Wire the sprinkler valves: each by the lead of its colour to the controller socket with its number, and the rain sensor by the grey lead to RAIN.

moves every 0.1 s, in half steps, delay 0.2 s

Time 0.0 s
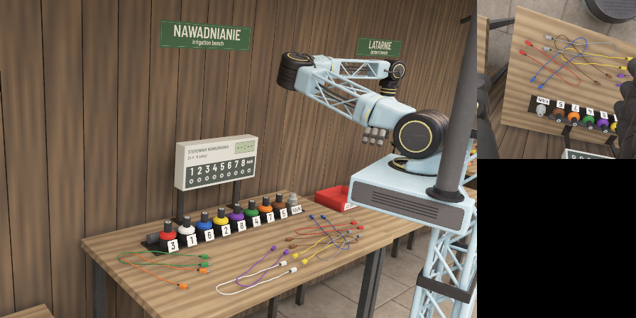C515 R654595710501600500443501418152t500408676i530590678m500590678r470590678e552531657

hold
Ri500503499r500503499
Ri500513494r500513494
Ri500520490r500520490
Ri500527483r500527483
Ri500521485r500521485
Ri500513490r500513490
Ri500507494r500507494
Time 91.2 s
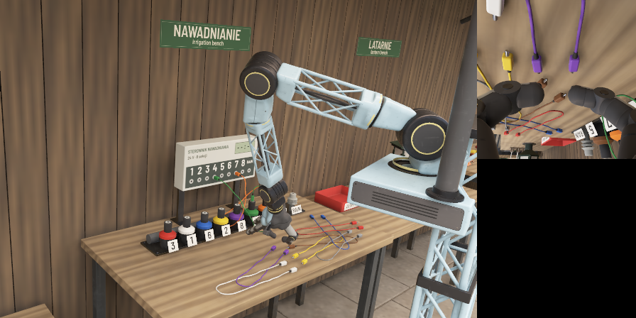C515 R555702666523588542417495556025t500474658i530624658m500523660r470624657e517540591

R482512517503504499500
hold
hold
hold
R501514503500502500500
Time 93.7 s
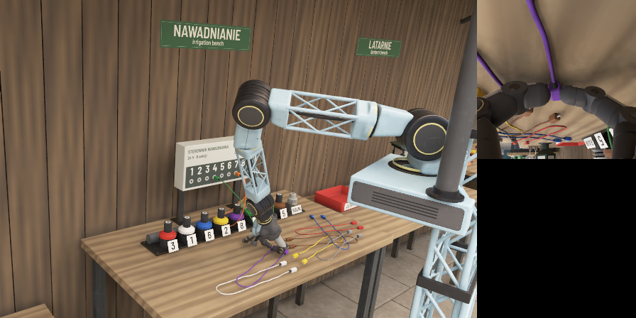C515 R550713671527587542423494563007t500482657i530622659m500512659r470622659e515552588

R502474501t500518490i500490508r500492506
R500460500t500518489i500492506r500492506
R497462501t500517490i500495503m500475483r500492505
R500478500t500513492i500495503m500479487r500492505
Rt500510494i500496503m500484490r500492505
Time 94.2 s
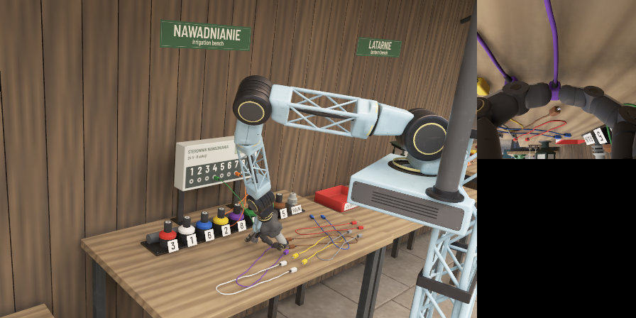C515 R550707671528587542423494563006t500482658i530610669m500512660r470610669e516546587

Rt500508495i500494504m500487492r500493504
Ri500496502r500496502
Ri500500499r500499500
Ri500502499r500499500
Ri500498501r500498501
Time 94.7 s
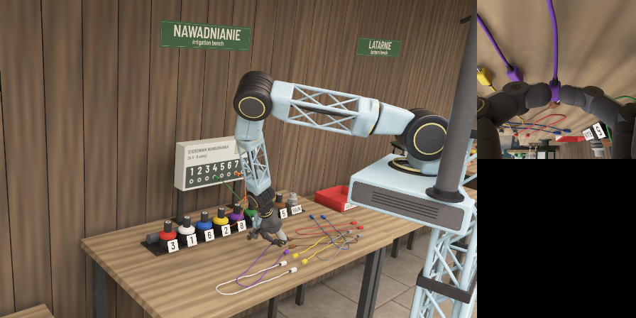C515 R550705671528587542423495563006t500482658i530602674m500512660r470600675e516546586

Re502494513
Ri500500499r500497501
Ri500499500r500499500
Ri500497501r500499500
R500498500i500495502r500498501e502494508
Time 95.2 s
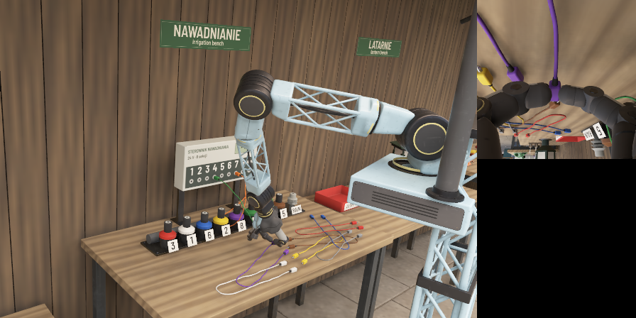C515 R550705671528587542423495563006t500482658i530602673m500512660r470597676e516545588

Ri500495502e503492511
hold
R502492501
R500466500
R499436497500498500500e510436494
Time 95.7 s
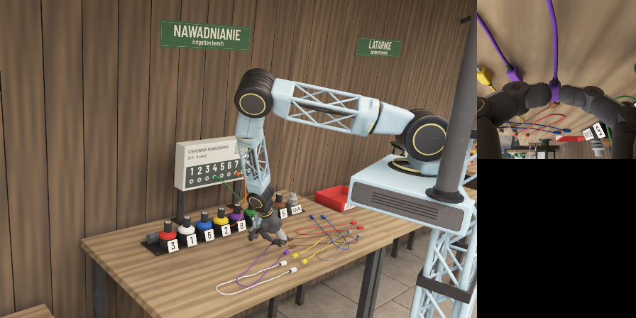C515 R550705672528587541423495563006t500482658i530596675m500512660r470595677e516544589

R498406487499496497500e516408479
R495388479498490495500i500499501m500486492
R492374468498480492500
R491366461497472489500t500510494m500483489
R490364456496468486500t500512493m500480487
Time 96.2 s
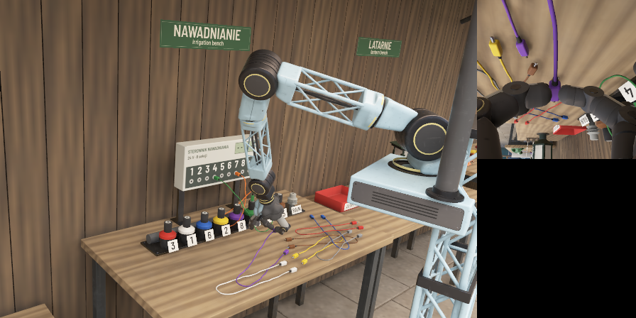C515 R550685669527586542419496559006t500482658i530596676m500512660r470595677e521521582

R490366454496468482500t500514492m500478485
R490366454496466482500t500515491m500475483
R490366456497464480500t500517489m500473481
R490364459497464480500m500473480
R491364461497464480500
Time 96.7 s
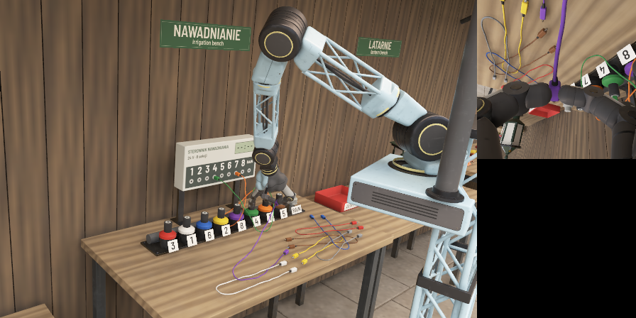C515 R547651658524585547406508533006t500482658i530595676m500512660r470595677e536491563

R490366468498462478500
R492368473498462478500
R494370477499464477500
R496370482499464477500
R497374489499464477500e612424490
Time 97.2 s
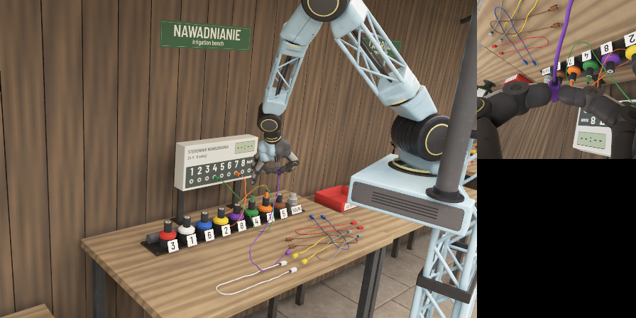C515 R545617649521583552403525501006t500482658i530595677m500512660r470595677e562465550

R497378494498464478500
R497384496499466477500
R498386499501468478500
R500390500501468478500
R500394500501468478500
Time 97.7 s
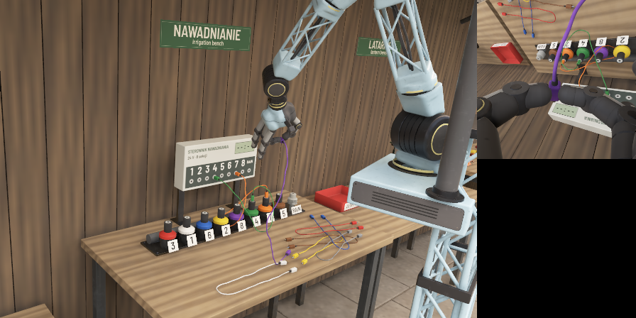C515 R544589646519580556412540474006t500482658i530595677m500512660r470595677e587449552

R499398502501470478500
R497406501501474480500
R497416501500476482500
R500422500500478482500
R498424499500480482500
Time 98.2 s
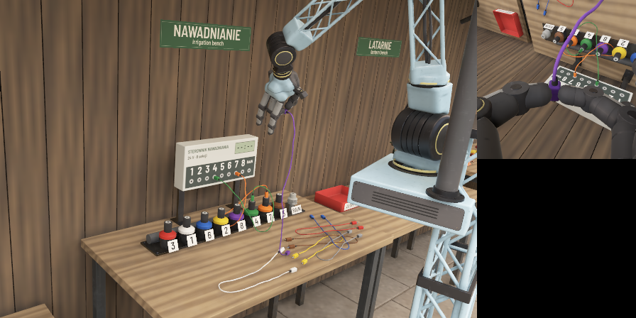C515 R544561646517577562432554451006t500482658i530595677m500512660r470595677e619437568

R498428499500480482500
R489432499500480482500
R470452493500478482500
R446476487500478482500
R427508479501476480500
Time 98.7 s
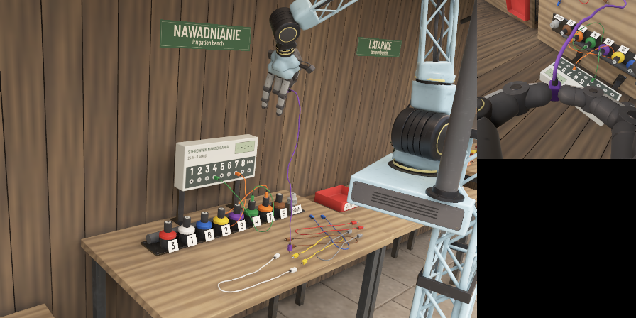C515 R543543646516575564451563439006t500482658i530595677m500512660r470595677e630436576

R421528478501476480500
R424540482501474480500
R424546485501474480500
R423554484501472478500
R419560482501472478500e400542442
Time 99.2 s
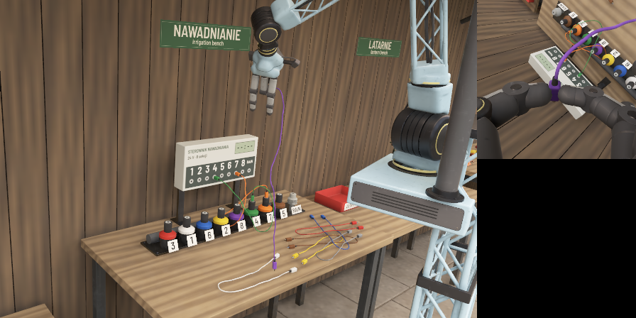C515 R525547642515572568476569432006t500482658i530595677m500512660r470595677e607441559

R422564485501470478500
R425566492501470478500
R432574500500472475500
R437580507500472475500
R451590519501470473500
